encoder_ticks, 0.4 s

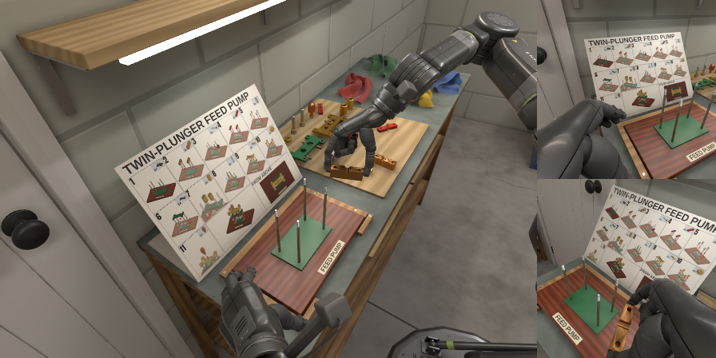R joints 138 70 -117 131 82 -53 75, 440 -182 169, -1 43 -90, 100 0 -1, 44, tips 15 8 125, 15 87 126, 7 45 62, -10 42 56, -22 42 51. L joints 82 60 -65 106 104 -46 21, 520 137 152, -13 -60 -79, -89 43 -18, 96, tips 15 12 123, 21 -106 124, 4 -106 125, -13 -107 122, -28 -104 102. Torso joints 190. Base. Camera 426 362 610, 26 -71 -65, -96 -28 -8
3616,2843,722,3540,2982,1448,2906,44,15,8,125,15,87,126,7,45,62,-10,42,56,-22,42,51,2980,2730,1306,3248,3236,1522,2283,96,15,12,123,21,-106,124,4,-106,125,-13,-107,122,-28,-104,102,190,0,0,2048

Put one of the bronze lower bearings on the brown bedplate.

3578,2565,783,3434,2897,1379,3236,28,16,24,124,16,72,125,7,44,63,-11,43,56,-21,41,52,2980,2732,1304,3250,3237,1525,2282,96,15,12,123,21,-106,124,4,-106,125,-13,-107,122,-28,-104,102,191,0,0,2048
